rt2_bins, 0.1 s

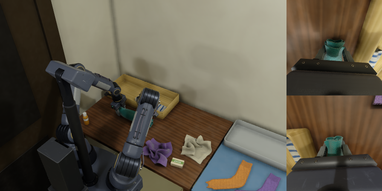R 526 1 21, 18 0 -98, -98 1 -18, 43. L 524 224 20, 17 0 -99, 99 -1 17, 52. Base. Camera -607 -828 1376, 62 47 -63, 57 -82 -5

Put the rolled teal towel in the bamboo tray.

0 128 128 129 128 128 128 177 128 128 129 128 128 128 157 128 128 128
